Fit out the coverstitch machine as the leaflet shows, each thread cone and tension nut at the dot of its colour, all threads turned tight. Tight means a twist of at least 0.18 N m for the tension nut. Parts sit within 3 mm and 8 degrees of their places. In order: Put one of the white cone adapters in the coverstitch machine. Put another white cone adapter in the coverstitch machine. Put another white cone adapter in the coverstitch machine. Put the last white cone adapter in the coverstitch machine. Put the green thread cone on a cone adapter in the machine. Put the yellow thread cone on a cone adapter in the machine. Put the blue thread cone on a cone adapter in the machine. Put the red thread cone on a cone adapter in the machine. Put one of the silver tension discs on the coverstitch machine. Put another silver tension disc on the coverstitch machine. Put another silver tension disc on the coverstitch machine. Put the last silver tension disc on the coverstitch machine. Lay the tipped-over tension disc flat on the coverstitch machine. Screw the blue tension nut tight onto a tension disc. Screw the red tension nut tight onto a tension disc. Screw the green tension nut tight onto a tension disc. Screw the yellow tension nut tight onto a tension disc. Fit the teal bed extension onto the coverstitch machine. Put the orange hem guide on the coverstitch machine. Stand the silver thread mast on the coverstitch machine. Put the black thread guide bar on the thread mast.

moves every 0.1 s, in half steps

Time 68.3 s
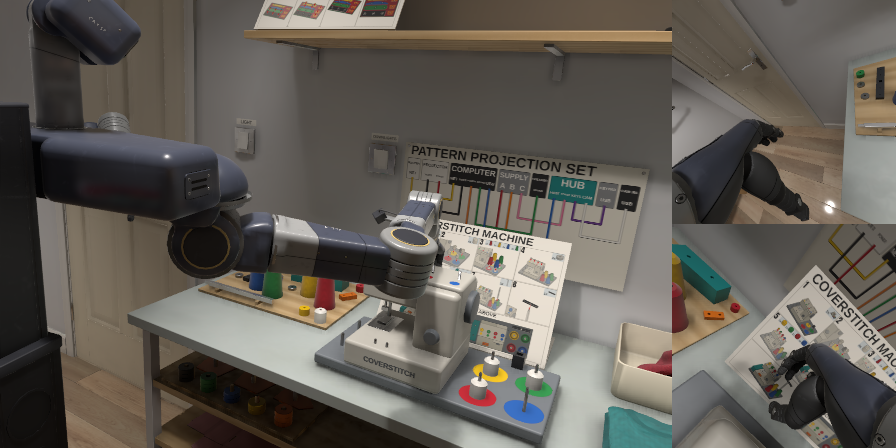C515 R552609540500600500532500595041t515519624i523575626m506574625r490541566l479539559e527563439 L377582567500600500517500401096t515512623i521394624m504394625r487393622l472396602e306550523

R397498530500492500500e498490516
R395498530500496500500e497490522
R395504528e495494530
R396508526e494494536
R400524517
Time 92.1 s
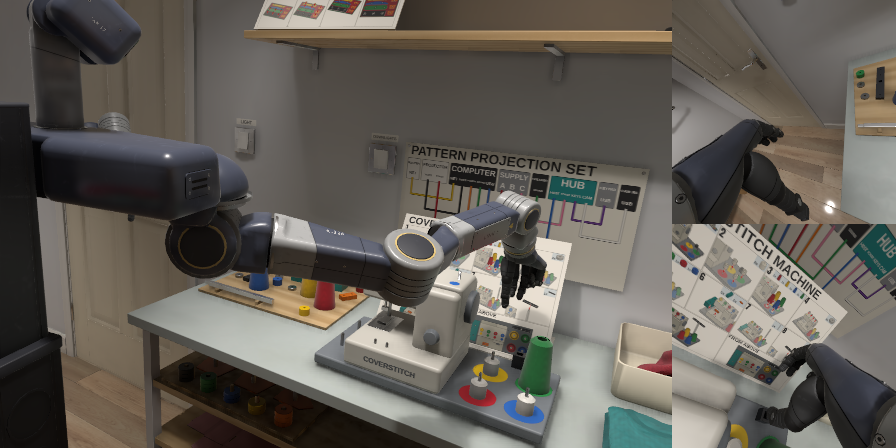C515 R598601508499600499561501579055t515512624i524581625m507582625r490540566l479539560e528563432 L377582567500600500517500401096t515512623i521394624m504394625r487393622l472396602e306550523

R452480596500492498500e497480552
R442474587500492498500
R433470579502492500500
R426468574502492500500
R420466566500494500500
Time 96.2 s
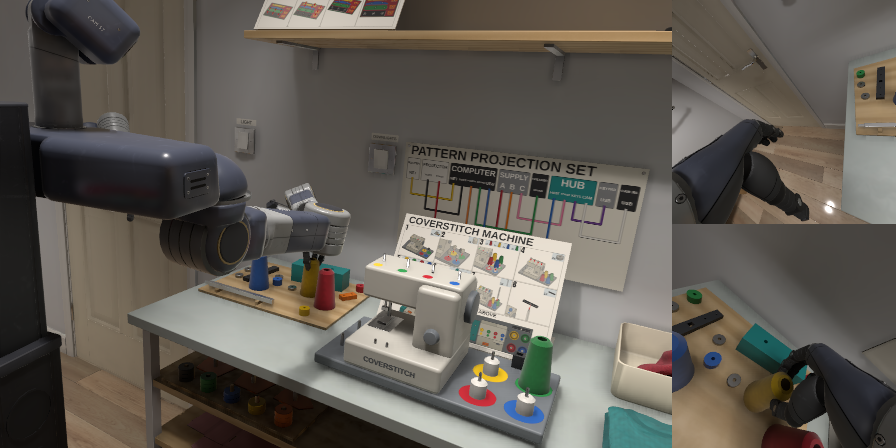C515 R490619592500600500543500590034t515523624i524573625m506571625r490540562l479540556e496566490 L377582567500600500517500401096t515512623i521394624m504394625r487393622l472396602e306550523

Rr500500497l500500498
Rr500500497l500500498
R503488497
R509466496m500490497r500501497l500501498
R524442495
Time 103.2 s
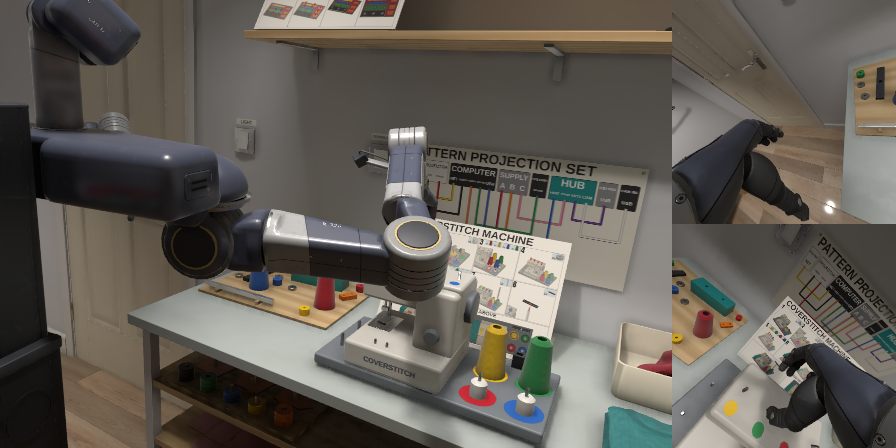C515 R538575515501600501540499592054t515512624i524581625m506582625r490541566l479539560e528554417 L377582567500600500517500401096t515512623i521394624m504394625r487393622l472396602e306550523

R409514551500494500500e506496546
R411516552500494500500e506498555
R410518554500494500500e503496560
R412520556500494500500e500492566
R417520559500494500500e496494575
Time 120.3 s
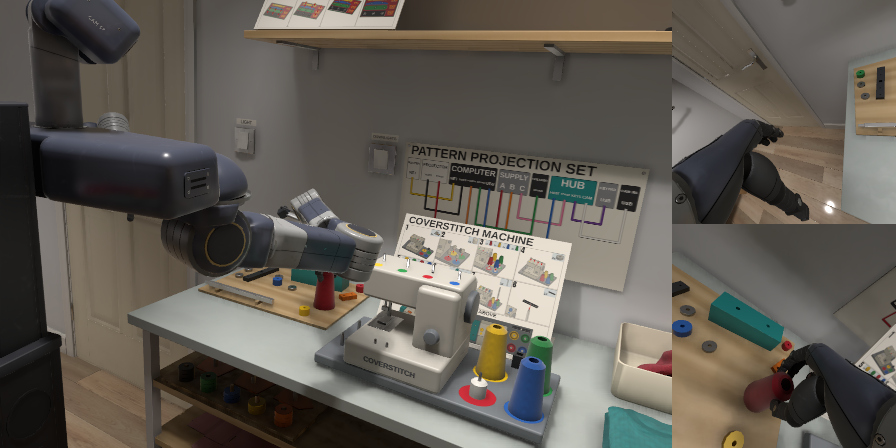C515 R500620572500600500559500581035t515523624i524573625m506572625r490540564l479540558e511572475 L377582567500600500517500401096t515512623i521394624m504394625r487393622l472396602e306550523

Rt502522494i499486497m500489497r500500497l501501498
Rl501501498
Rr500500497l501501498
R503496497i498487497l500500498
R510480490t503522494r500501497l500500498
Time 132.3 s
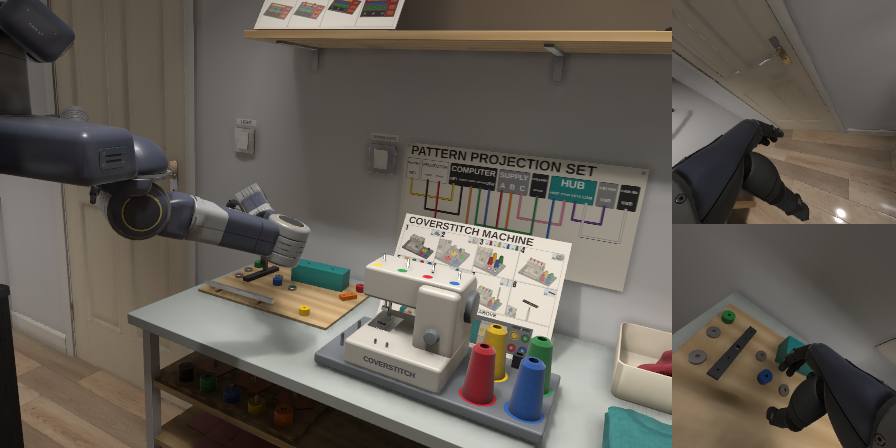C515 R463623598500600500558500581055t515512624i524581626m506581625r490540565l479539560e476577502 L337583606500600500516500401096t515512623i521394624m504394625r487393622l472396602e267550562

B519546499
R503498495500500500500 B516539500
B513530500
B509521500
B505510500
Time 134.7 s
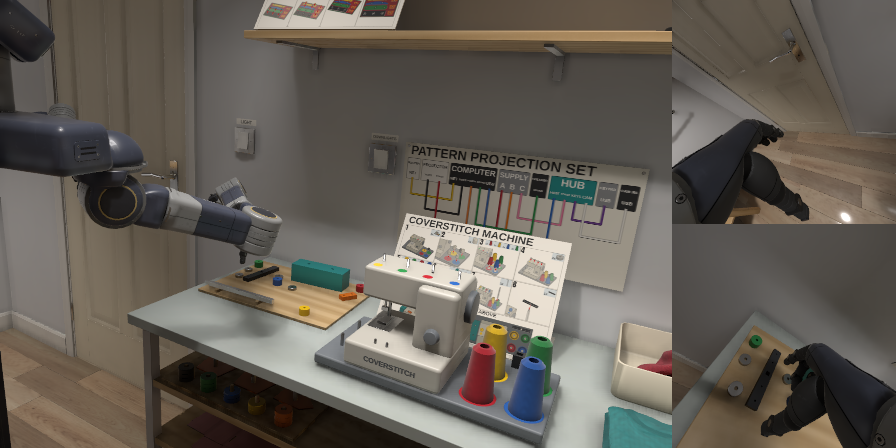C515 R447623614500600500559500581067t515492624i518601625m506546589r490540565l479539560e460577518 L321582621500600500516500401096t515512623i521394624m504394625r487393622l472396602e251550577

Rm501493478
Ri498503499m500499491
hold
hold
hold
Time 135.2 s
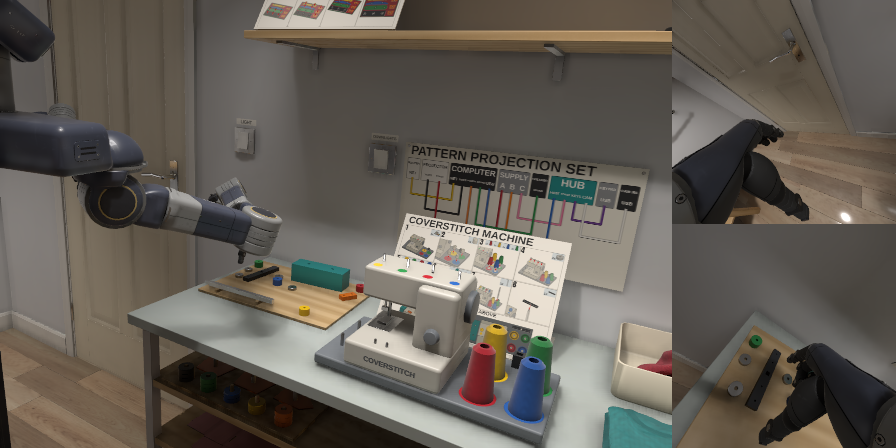C515 R447623614500600500559500581073t515488623i515606624m506544575r490540565l479539560e460577518 L321582621500600500516500401096t515512623i521394624m504394625r487393622l472396602e251550577

R510498502495500495500t500509501i500496501
R521498505490500488500t500516501i500489501
R527504506488500481500t500516498i500488501
R529510508485500476500t500513493i500486495
R529510508481500475500t501512486i500487488
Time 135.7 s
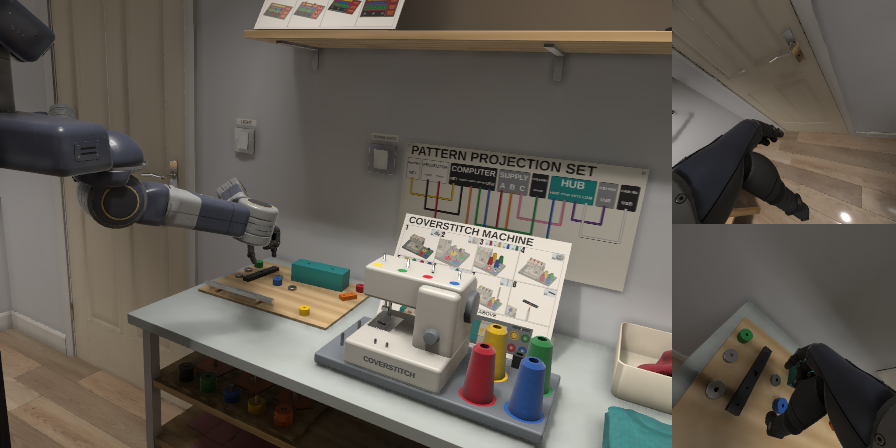C515 R453624615513599491559500581047t515506622i515591624m506544575r490540565l479539560e458573523 L321582621500600500516500401096t515512623i521394624m504394625r487393622l472396602e251550577

R527512508481500473500t501510485i501486483
R527512508481500473500t501511489i501489487
R529512508481500473500t500505495i501492494
R531512507483500474500t500503498i500497499e469488540
R529514506485500476500t500501499i500499499
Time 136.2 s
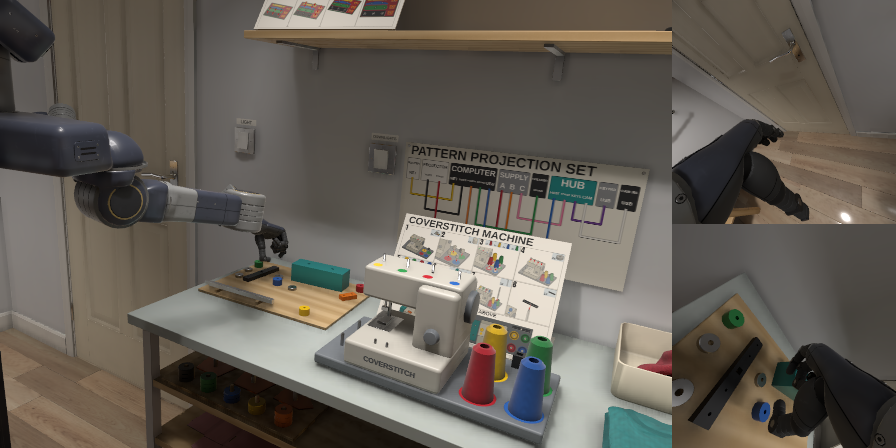C515 R463628617539588472559500581026t516519607i516574608m506544575r490540565l479539560e450570534 L321582621500600500516500401096t515512623i521394624m504394625r487393622l472396602e251550577

R523516505487500483500t501506498i501496498m500500498r500500499l500500499
R514520503492500490500t500501500i500498500m500500499r500500501l501500500
R506514499t500504499i501494499m500500498r500501499l500500499
R501504496500500498500t500499501i500501501m500500501r500500501l500500501
Rt500502500i500498500m500499500r499500500l500500499
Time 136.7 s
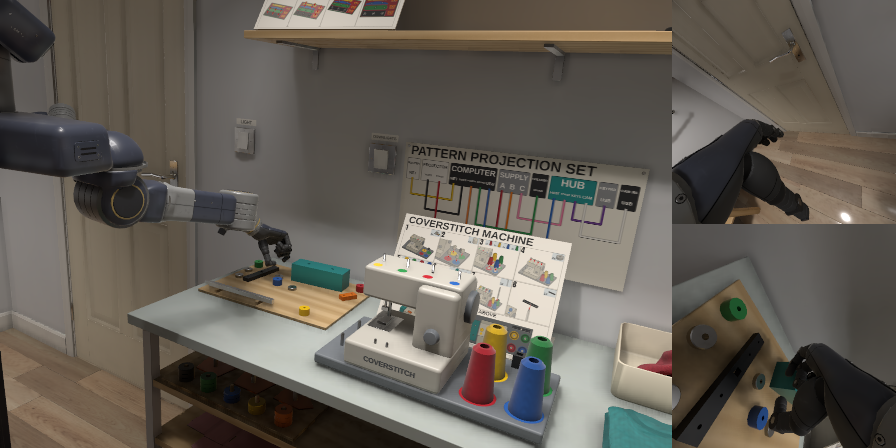C515 R466631618545583467559500581020t517522606i517570607m506544574r491540565l479539559e446571538 L321582621500600500516500401096t515512623i521394624m504394625r487393622l472396602e251550577

Rt500499501i499503501m500500501l500500501
hold
hold
Ri500501500
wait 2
R498520498
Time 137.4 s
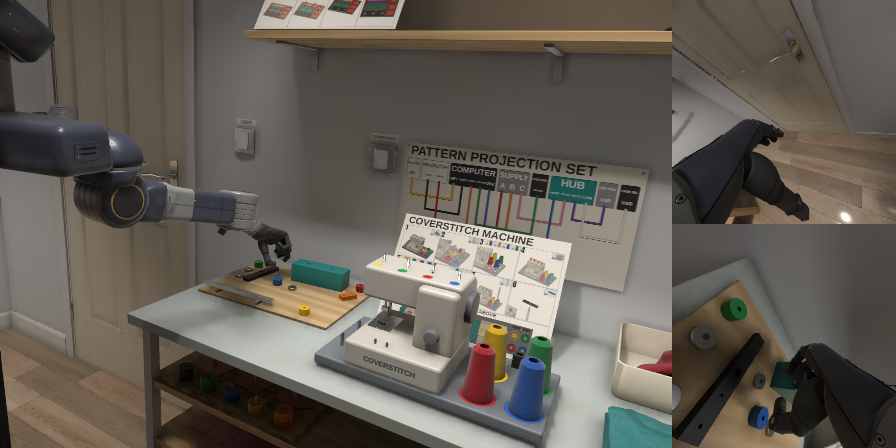C515 R466631618545583467559500581022t516522607i517573608m506544574r490540566l478539560e446571538 L321582621500600500516500401096t515512623i521394624m504394625r487393622l472396602e251550577

R498540498
R498544500
R500538498
R500520498
hold
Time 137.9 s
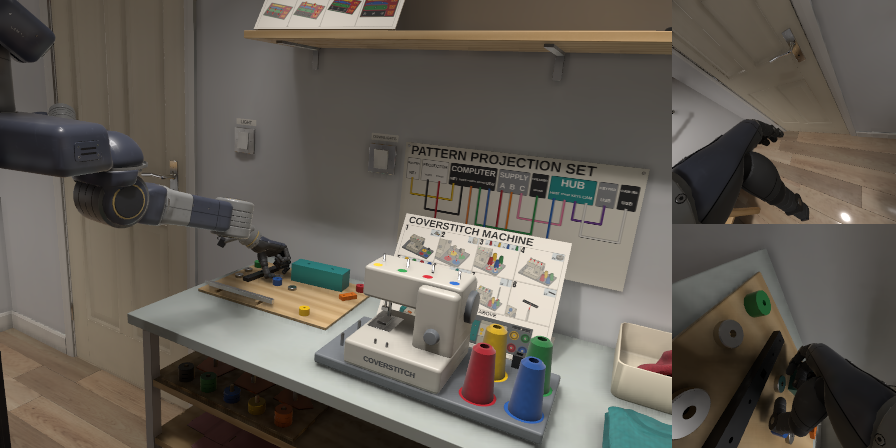C515 R466641618545583467559500581022t516522607i517573608m506544574r490540566l478539560e443576539 L321582621500600500516500401096t515512623i521394624m504394625r487393622l472396602e251550577

R500498498
hold
R501500496
R501504496
R500508498
R498508498
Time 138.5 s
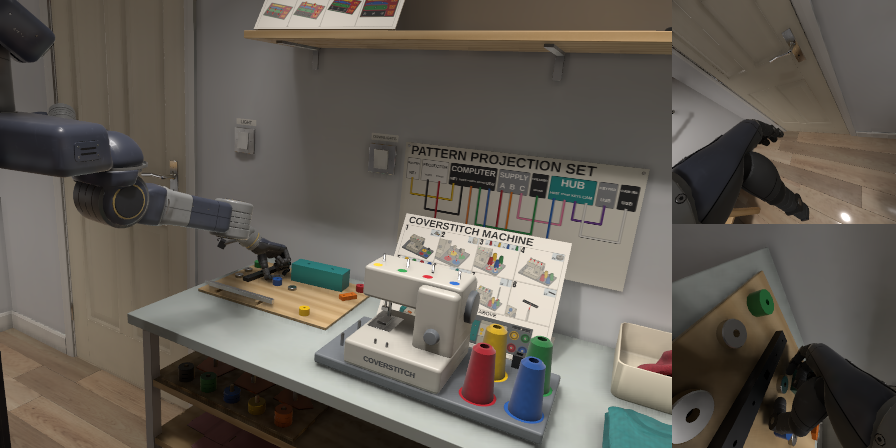C515 R466643618545583467559500581022t516522607i517573608m506544574r490540566l478539560e442577539 L321582621500600500516500401096t515512623i521394624m504394625r487393622l472396602e251550577

R498508498
R499510496
R500498498
R500498498
hold
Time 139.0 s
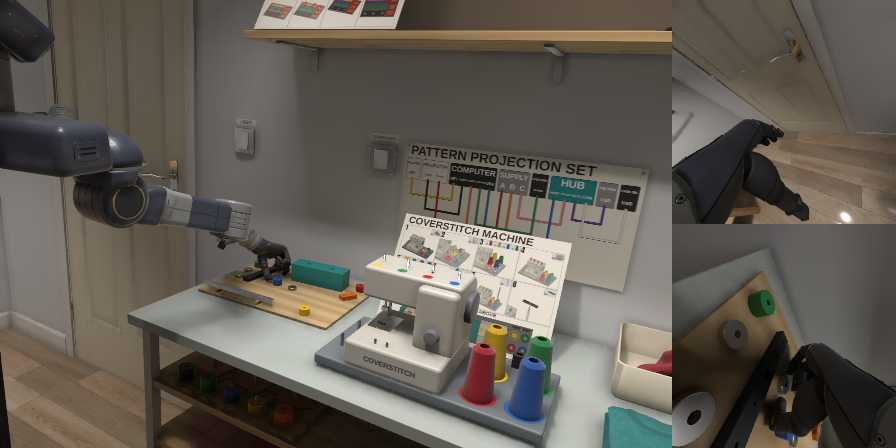C515 R466643619545583467559500581022t516522606i517573607m506544574r490540566l478539560e442577539 L321583621500600500516500401096t515512623i521394624m504394625r487393622l472396602e251550577

hold
hold
hold
R499500496t501503500i500498500
R497502495t501511500i501489501
Rt501512500i501488501
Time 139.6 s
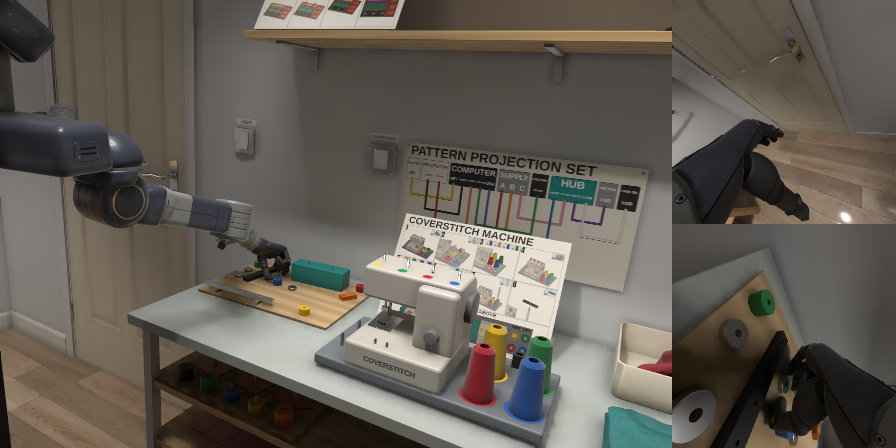C515 R466643618545583468559500581018t517524607i517570608m506544574r490540566l478539560e442577539 L321582621500600500516500401096t515512623i521394624m504394625r487393622l472396602e251550577

Ri501489500
Rt500501500i500499499
Rt500496498i500497498m500500499l501500499
Rt501498497i501495497m500500497r500500497l501500497
hold
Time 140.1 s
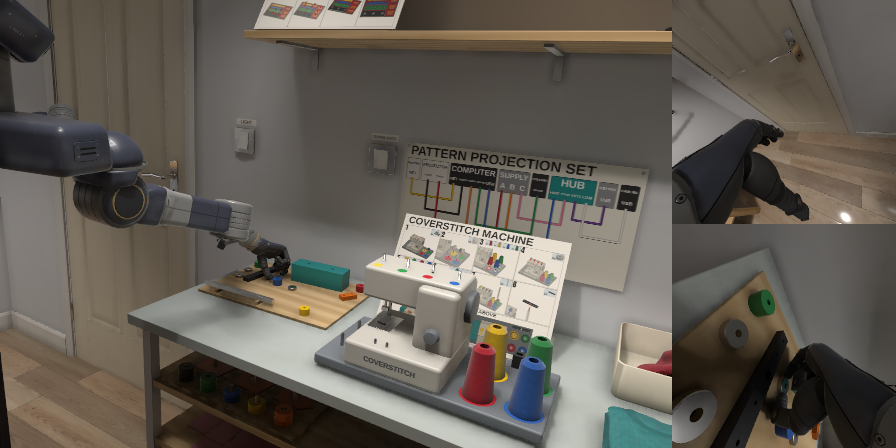C515 R466643618545583468559500581012t517527606i518564607m506544573r490540565l479539559e442577539 L321582621500600500516500401096t515512623i521394624m504394625r487393622l472396602e251550577

R499500496t501503499i501495499m500500497
R499492496m500500497r500500497l501501497
R501482496t500504500m500500497
R503472497t500502499i500497500m500500497r500500497
R503466495t500500499i500498500m500500497r500501498l500500498
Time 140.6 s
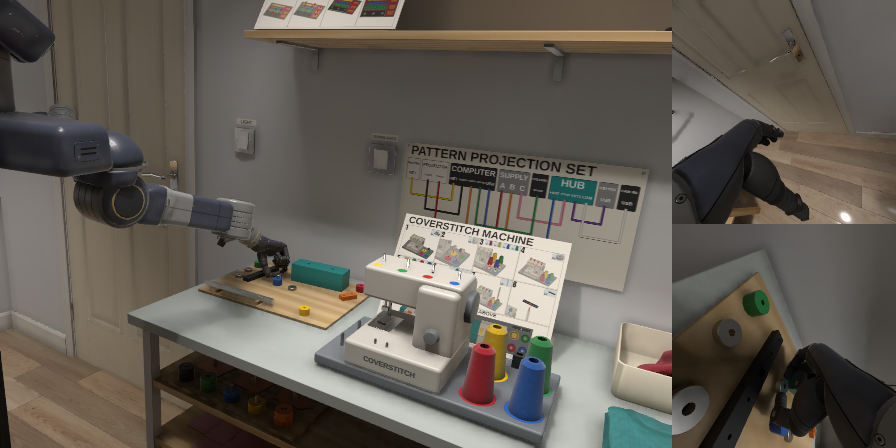C515 R466640618545583467559500581011t518528607i518563608m506544568r490540561l479540555e444576538 L321582621500600500516500401096t515512623i521394624m504394625r487393622l472396602e251550577

R510448484l500501499
R518430473m501500500r500502500
R527418461t500501500i501497499m500500501l500500501e546458467
R536416451500502500500t500502500
R533436454500504500500t500504501i500499501m500500508r500499506l500498506
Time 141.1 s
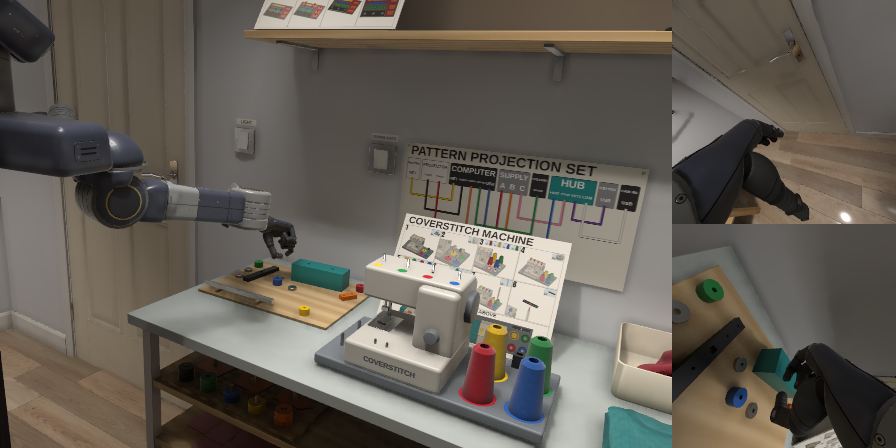C515 R472621610545583468559499581008t518529606i519559607m506544567r490542560l478540554e455567529 L321582621500600500516500401096t515512623i521394624m504394625r487393622l472396602e251550577

R518470475t500504501i499500501m500500507
Rt500502500
R498500500498500500500t500502499i500497499m500500501r500500501l501500500
Rt500501500i500500499m500500501r500500501l501500500
Rt500502499i500498499m500500499r500500499l500500499
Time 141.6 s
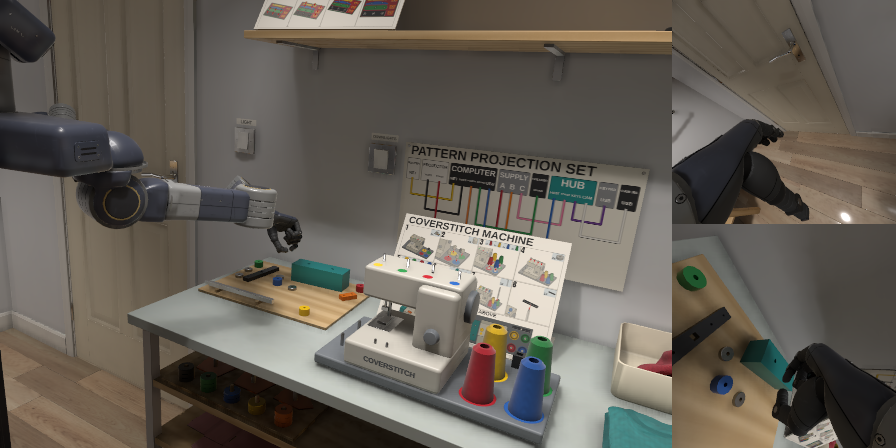C515 R474617607545583467560500580004t518533606i518559608m506543574r490540566l479539559e457565527 L321582621500600500516500401096t515512623i521394624m504394625r487393622l472396602e251550577

Rt500501500i500501500m500500501r500500501l500500501
Rt500501500
Rr500500501
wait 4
Rl500500499
hold
R502498492501496504500
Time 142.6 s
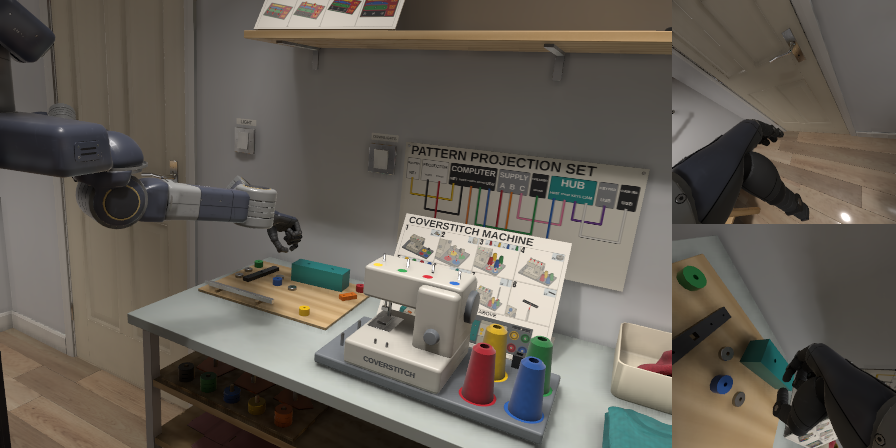C515 R474617607545583467560500580002t518534606i518559607m506543575r490540566l478539560e457565527 L321582621500600500516500401096t515512623i521394624m504394625r487393622l472396602e251550577

R503500486502492509500
R506504481505486513500
R506510481506480518500
R506516483508478520500
R505518487507478522500t500498500i500502500
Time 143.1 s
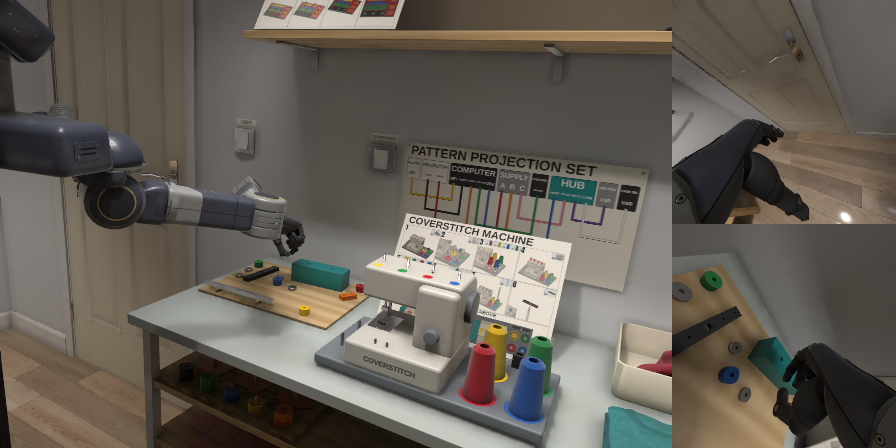C515 R475620603537590477547503588002t518534606i518559607m506543575r490540566l478539559e464568515 L321582621500600500516500401096t515512623i521394624m504394625r487393622l472396602e251550577

R505516489507478522500t499490501i498511500
R503516488507476522500t499489501i498513500
R505516489507476522500t499490501e510520457
R505518489509476523500e509516461
R505516487509478523500t500497499e504522462
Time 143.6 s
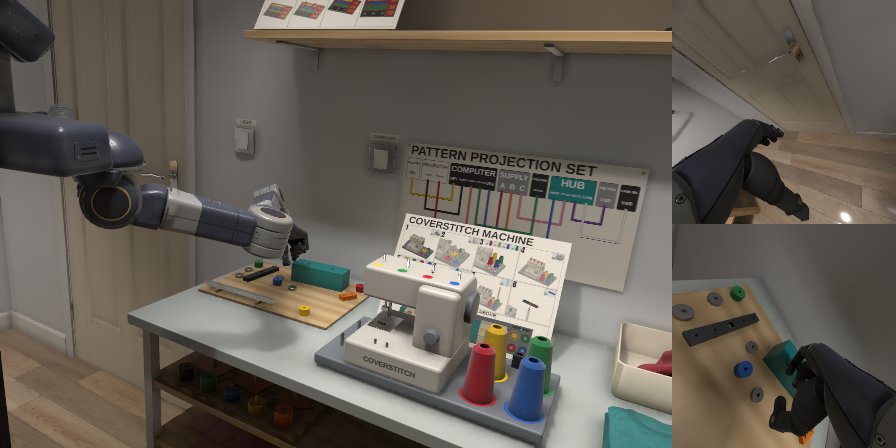C515 R476625601521597490525504597021t517523607i517572608m506543575r490540566l478539559e467574503 L322582621500600500516500401096t515512623i521394624m504394625r487393622l472396602e251550577

R505516485507478522500e501526469
R505518487507478522500
R505520487508478520500
R504518491507482516500
R503516495504488511500
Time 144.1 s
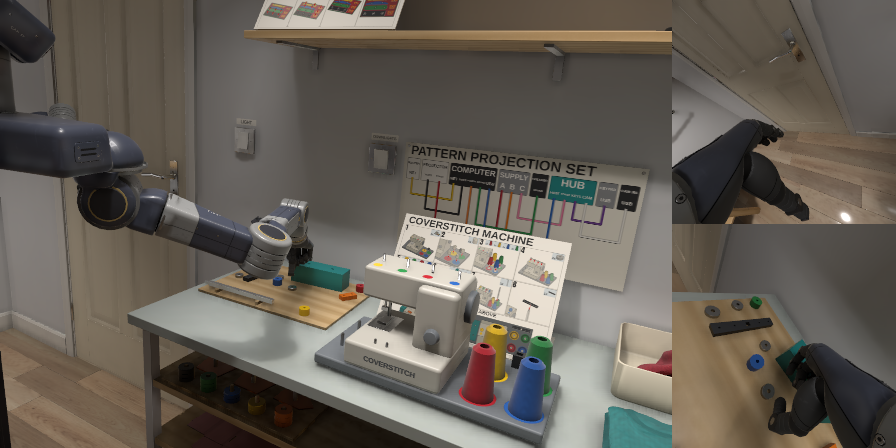C515 R477631599502600499504500600022t517521606i517573608m506543575r490540566l478539559e467581496 L322582621500600500516500401096t515512623i521394624m504394625r487393622l472396602e251550577

R501510496503494505500
R498504498
R498500498500500500500
hold
hold
hold
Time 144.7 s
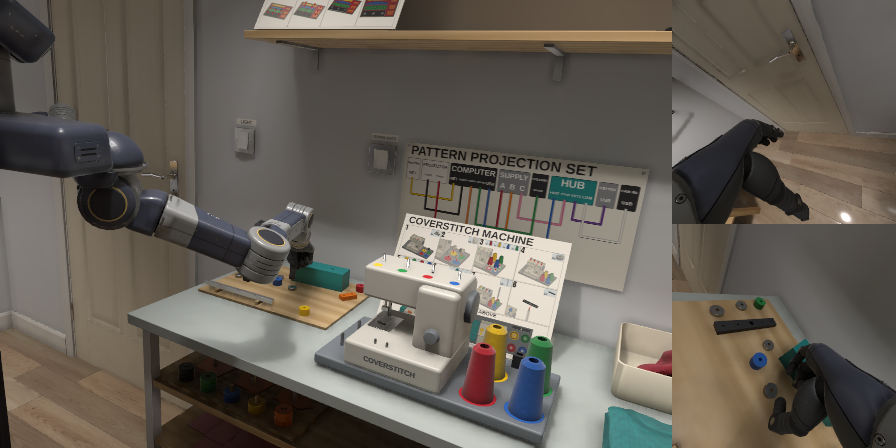C515 R477632598500600500502500600022t517521606i517573608m506543575r490540566l478539559e466583495 L322582621500600500516500401096t515512623i521394624m504394625r487393622l472396602e251550577

R498518498
R498538498
R498544498
R500538498e494510507
R498522498e497504505
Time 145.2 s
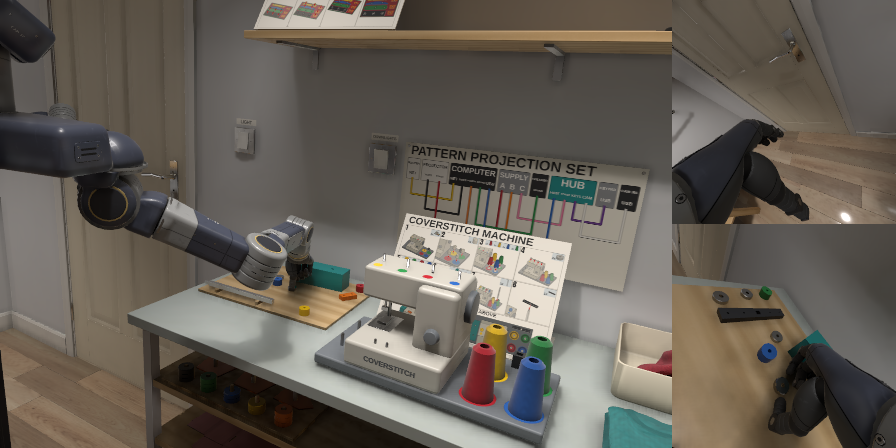C515 R477642598500600500502500600022t517521606i517573608m506543575r490540566l478539559e464586496 L322582621500600500516500401096t515512623i521394624m504394625r487393622l472396602e251550577

hold
R498498498
hold
R498500498
R498504498
R498508498
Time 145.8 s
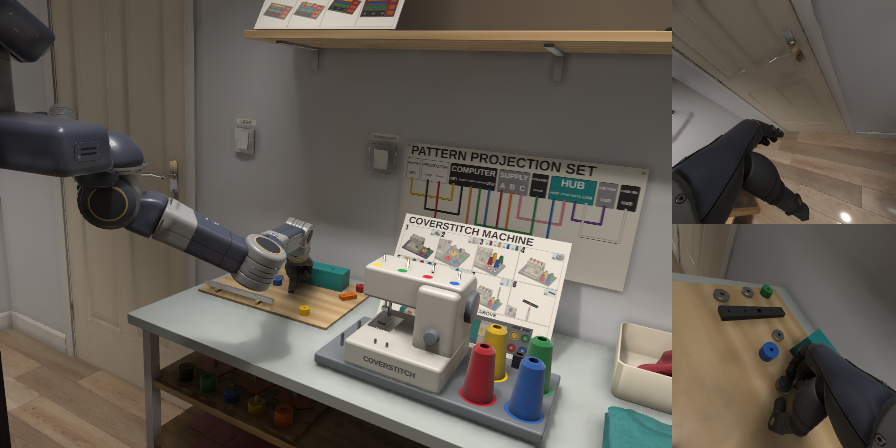C515 R477643598500600500502500600022t517521606i517573608m506543575r490540566l478539559e464587496 L322582621500600500516500401096t515512623i521394624m504394625r487393622l472396602e251550577

R500510500
R498510500
R498508498
R498508498
R500500500500500500500t500500501i500501501
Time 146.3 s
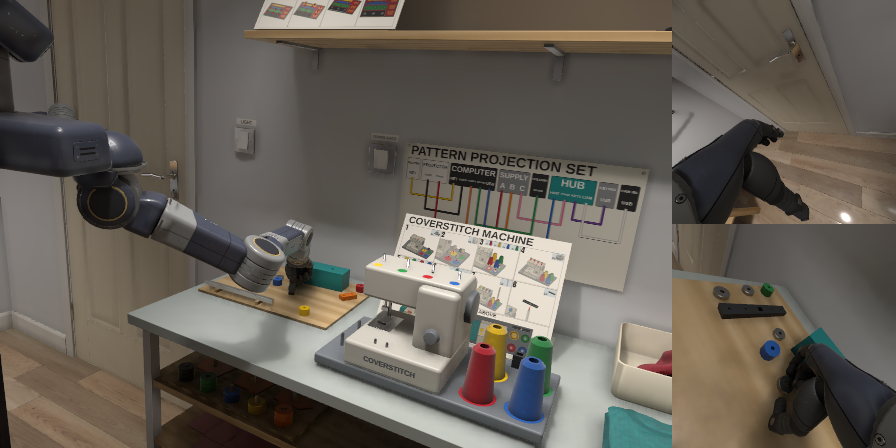C515 R477644598500600501502499600022t517521606i517572607m506543575r490540566l478539559e463588496 L321582621500600500516500401096t515512623i521394624m504394625r487393622l472396602e251550577

R498500498i500501502
R498500498
hold
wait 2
R498502498498498500500t500502500i500499501
R497504497t501510500i501490501
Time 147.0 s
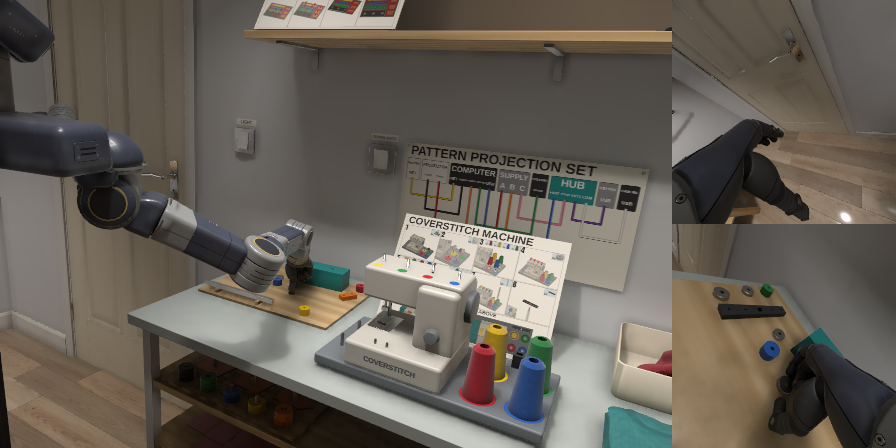C515 R477644598500600501501499600022t517521607i517572608m506543575r490540566l478539559e464588496 L322582621500600500516500401096t515512623i521394624m504394625r487393622l472396602e251550577

Rt501512500i501488500
Ri501489500
Rt500502500i500499500
Rt500496498i501498498m500500499r500500499
Rt500498497i501495497m500500497r500500497l501501498
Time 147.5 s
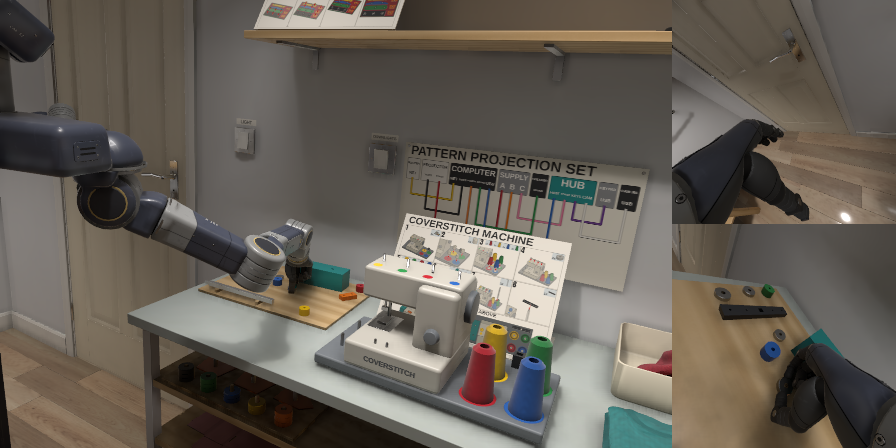C515 R477644598500600501501499600011t517529607i518565608m506543575r490540566l478539559e463588496 L321582621500600500516500401096t515512623i521394624m504394625r487393622l472396602e251550577

Rt500499498i501495498
Rt500503500m500500497r500500497l501501497
R501492496i500497500m500500497r500500497
R501482494i500496500m500500497r500500497l500500498
R503472495t500504499i500494499m500500497r500500497l500500498
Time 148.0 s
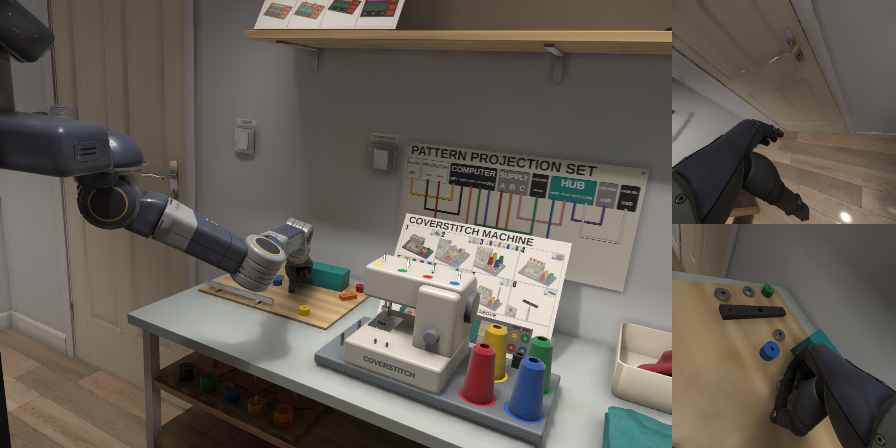C515 R477642598500600500501500600011t517528606i518563608m507543570r490540562l479540556e464587496 L322582621500600500516500401096t515512623i521394624m504394625r487393622l472396602e251550577

R506466489500502500500i501493498m500500497r500500497l500500498
R518450475500506500500
R529434461500510500500m500500497r500501497l500501498
R538430449500514500500e517468459
R546432441500516502500m500500497l500501498e517466452
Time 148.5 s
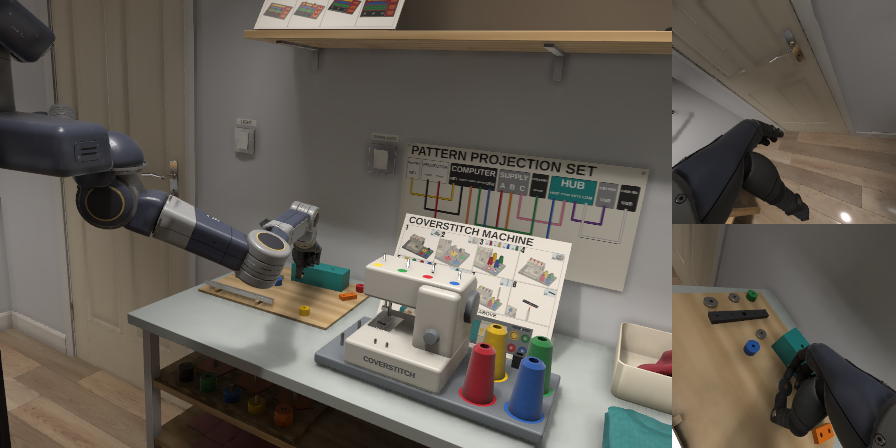C515 R482630592500600500507500600010t517528607i518563609m507544566r490541558l479540553e467582488 L322582621500600500516500401096t515512623i521394624m504394625r487393622l472396602e251550577

R552438434500518502500m500501498r499501498e511474451
R554440432500520500500e507476450
R554442430500520500500e506470452
R554444430498522500500
R554446430498524500500
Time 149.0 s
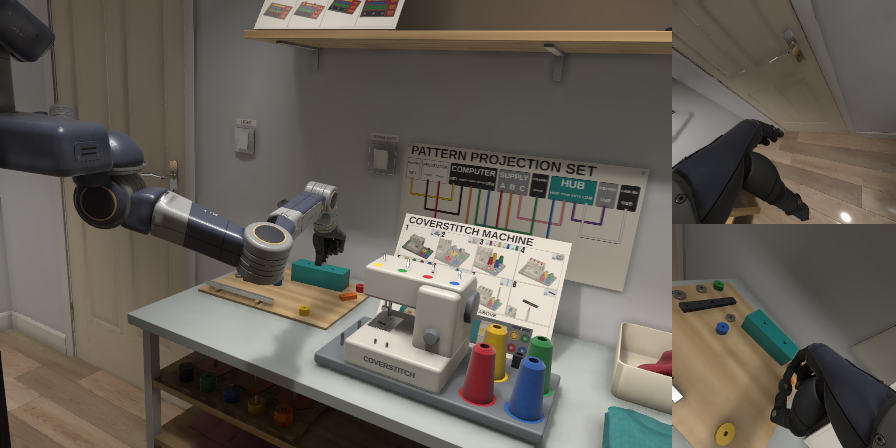C515 R497613573500600500525500597011t518528607i518563609m507544563r490542556l478541551e469574473 L322582621500600500516500401096t515512623i521394624m504394625r487393622l472396602e251550577

R554448430500524500500
R555448428500524500500
R555448428500526500500e500466465
R557448429500526500500
R557448429500526500500
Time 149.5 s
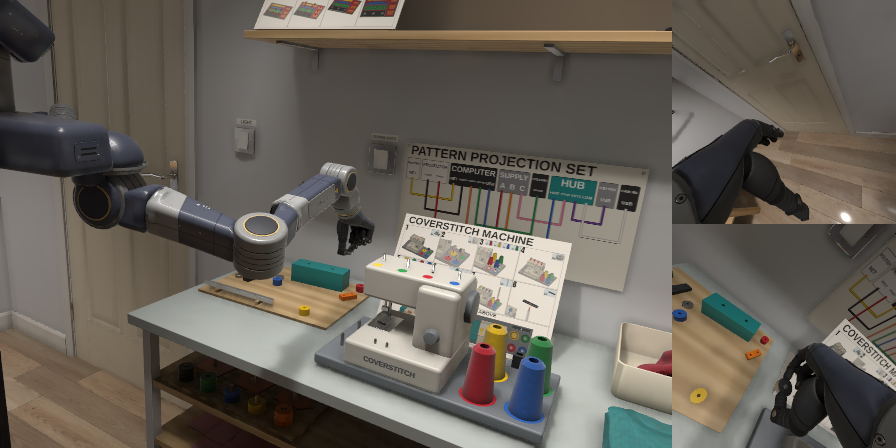C515 R513599554500600500548500588011t518528607i518563609m507544563r490542556l478541551e468567462 L322582621500600500516500401096t515512623i521394624m504394625r487393622l472396602e251550577

R557450429500524500500
R557452427498524500500
R558454425498524500500e496468481
R558458425500524500500e496470483
R558464423500522500500e497474487
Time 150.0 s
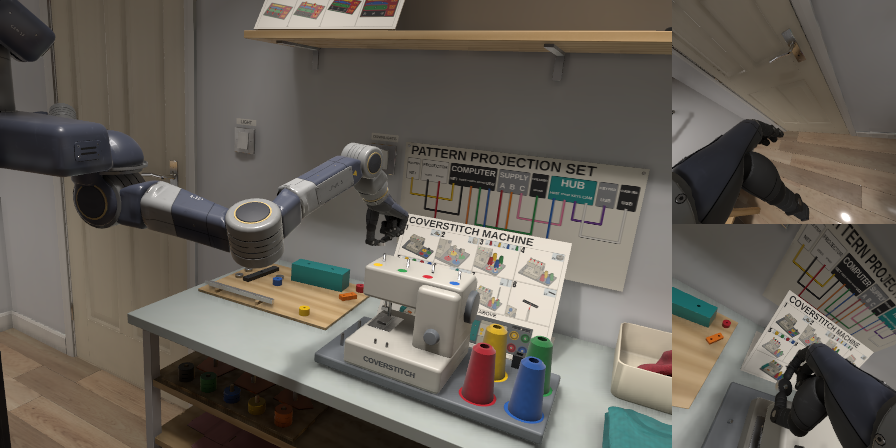C515 R532585531499600500569500572011t518528607i518563609m507544563r490542556l478541551e467559456 L322582621500600500516500401096t515512623i521394624m504394625r487393622l472396602e251550577

R559470421500520500500e496476489
R559478419500518498500e498482491
R559484417498518498500e499484496
R557494418498516500500e502490502
R551500425500512500500e503494505
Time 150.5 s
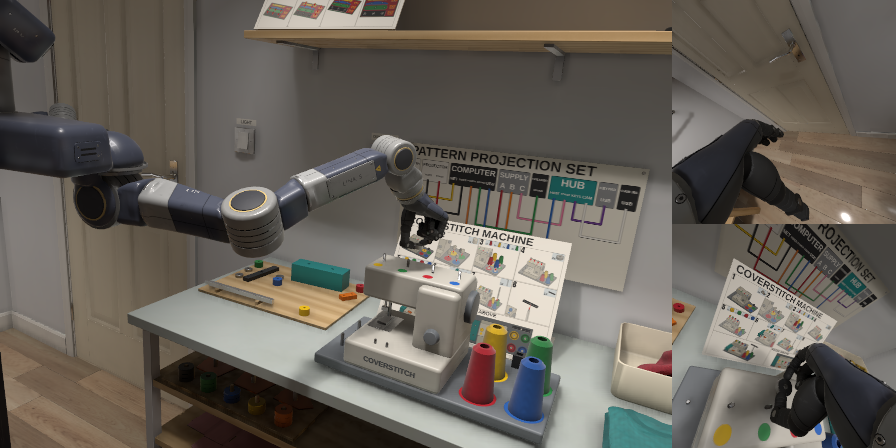C515 R547580511500600500580500560011t518528607i518563609m507544563r490542556l478541551e467554454 L322582621500600500516500401096t515512623i521394624m504394625r487393622l472396602e251550578

R537512443e503500505
R522516464e502502502
R508510483
hold
R497498497
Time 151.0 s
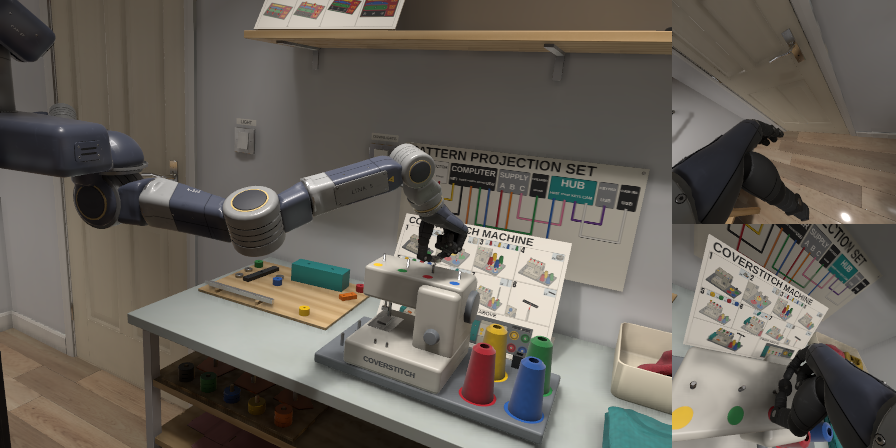C515 R555583500499600500582500557011t518528607i518563609m507544563r490542556l478541551e467554455 L322582621500600500516500401096t515512623i521394624m504394625r487393622l472396602e251550577

R498498498
hold
hold
hold
hold
R494496499
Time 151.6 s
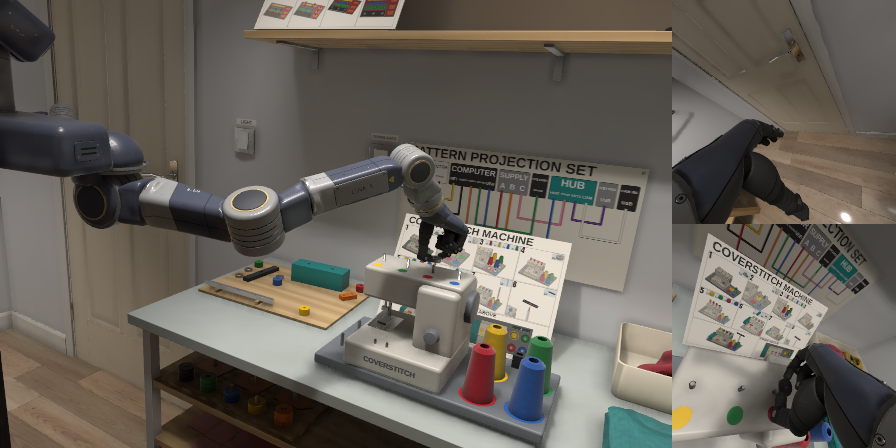C515 R555583500500600500582500557011t518528607i518563609m507544563r490542556l478541551e467554455 L322582621500600500516500401096t515512623i521394624m504394625r487393622l472396602e251550578

R494496501
hold
hold
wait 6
R497498497
R497504497
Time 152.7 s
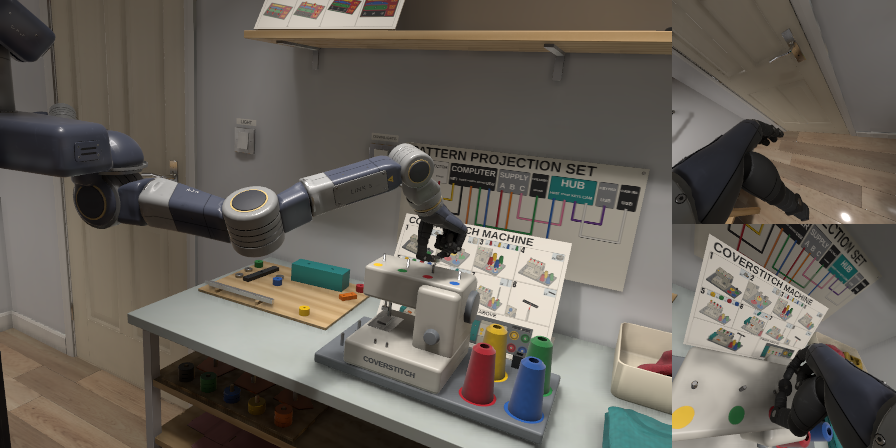C515 R555583500500600500582500557011t518528607i518563609m507544563r490542556l478541551e467554454 L322582621500600500516500401096t515512623i521394624m504394625r487393622l472396602e251550578

R497508497
R496508499
R496508499
R497508497
R498508498
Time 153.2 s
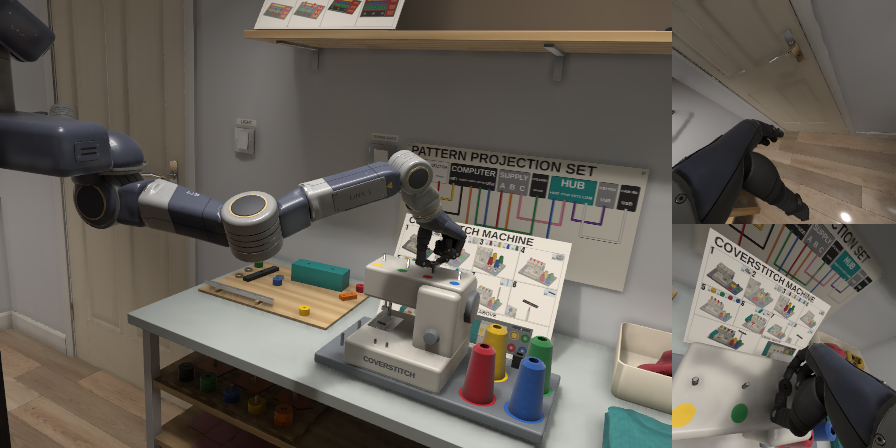C515 R555586500499600500582500557011t518528607i518563609m507544563r490542556l478541551e467556454 L322582621500600500516500401096t515512623i521394624m504394625r487393622l472396602e251550578

R498510500
R496510499
R496508499
R498506498t500502499i501495498r500501500
R498506498t500501499i500499499
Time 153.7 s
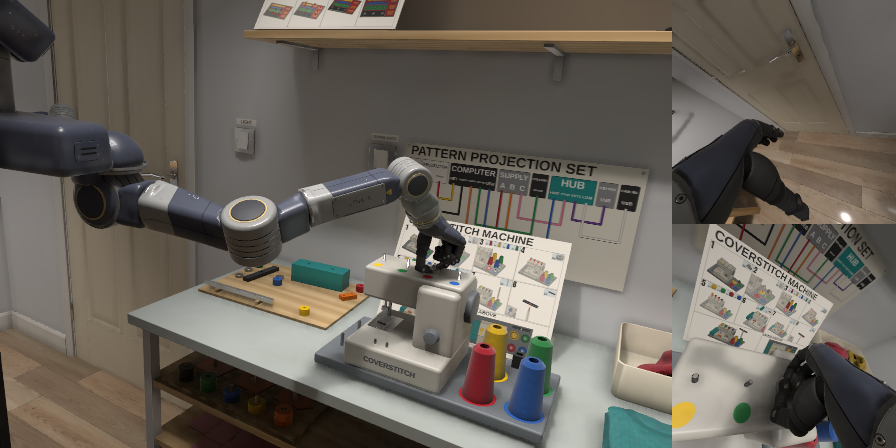C515 R555589500500600500582500557011t518528607i518563609m507544563r490542556l478541551e466558453 L322582621500600500516500401096t515512623i521394624m504394625r487393622l472396602e251550578

Rt500499500i500501500r500499500
R496500499t500497500i500502500r500499500
Rt499496500i499503500
Rt499495500i499505500m500500501
Rt499494500i499510499m500499505r500499502l500499504
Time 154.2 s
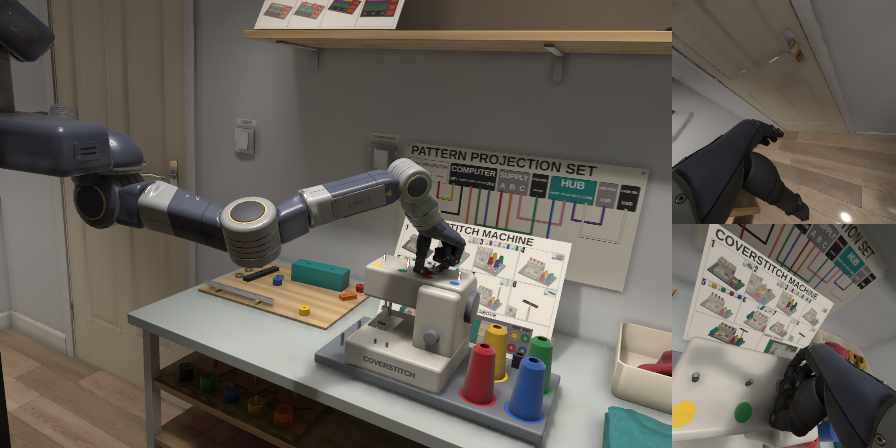C515 R555590500500600500582500557018t517523607i517567608m507544564r490541556l478541551e466559453 L322582621500600500516500401096t515512623i521394624m504394625r487393622l472396602e251550577

Rt500497499i499510499m500500506r500499506l500499503
Ri499508499m500500506r500499505l501498504
Ri500501500m500500506l501499504
Ri500497500r500500502l501499504
R495488503m500500503r500500502l500500503
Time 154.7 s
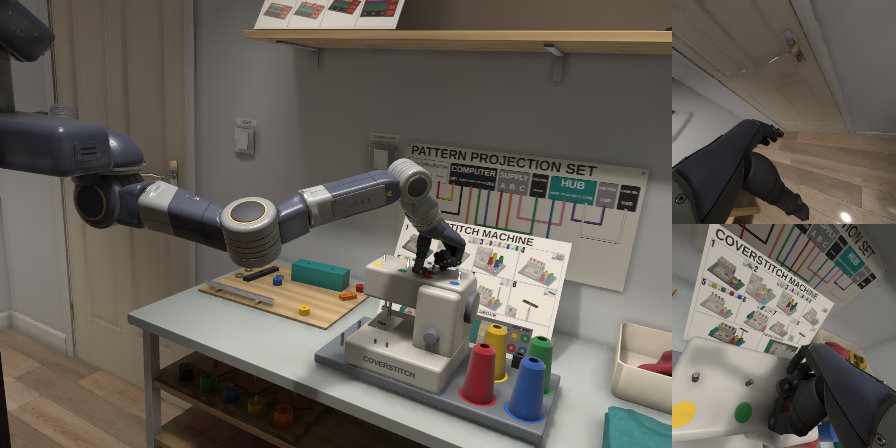C515 R555590500499600500582500557023t517521606i516574607m507544573r490540563l479539558e466559453 L322582621500600500516500401096t515512623i521394624m504394625r487393622l472396602e251550578

R490472508r500500502
R476464525r500500502l500500501
R459466548r500500502
R445476566500502500500m500500501r500500502e496490491
R434488576
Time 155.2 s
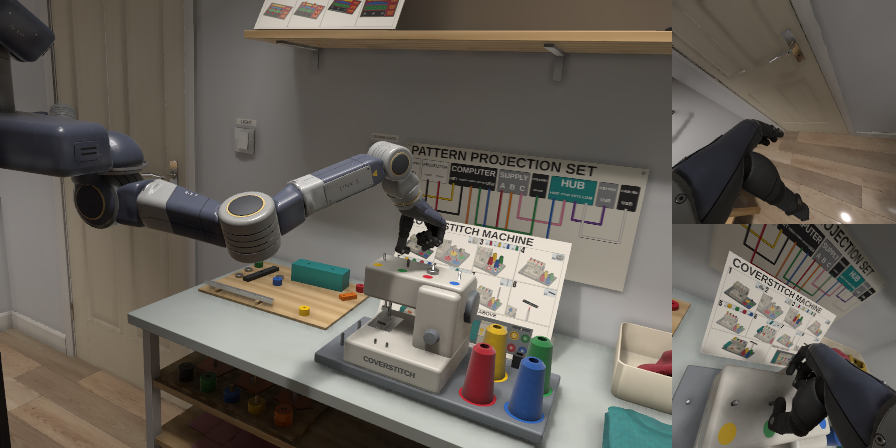C515 R545582512500600500583500556022t517521606i517573607m507544574r490540566l478539559e466556452 L322582621500600500516500401096t515512623i521394624m504394625r487393622l472396602e251550577

R429498581500502500500
R428504582500502500500
R428510582500502500500e507500516
R429512581500504500500e508494518
R429516581e510500527
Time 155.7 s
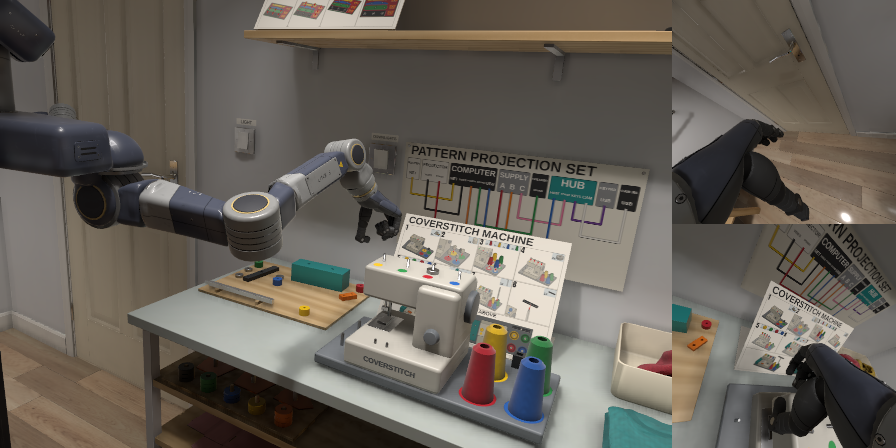C515 R525585535501600499584500554022t517521606i517573607m507544575r490540566l478539559e467556454 L322583621500600500516500401096t515512623i521394624m504394625r487393622l472396602e251550578

R427518580502504502500e514504538
R429520579502504500500e514502540
R430526575500504500500e514502546
R428526574500504500500e515500554
R428528576500504500500e513506560
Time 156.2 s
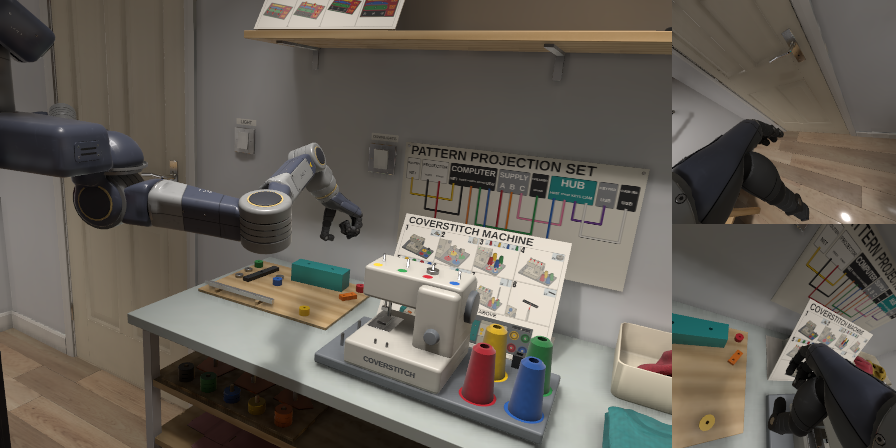C515 R506592557500600500586500551022t517521606i517573607m507544575r490540566l478539559e471557465 L322582621500600500516500401096t515512623i521394624m504394625r487393622l472396602e251550577

R428530574500504500500e512508568
R430530575500504500500e509508572
R428532574500504500500e505506577
R430532577500504500500e501508578
R430530575500504500500e496508585
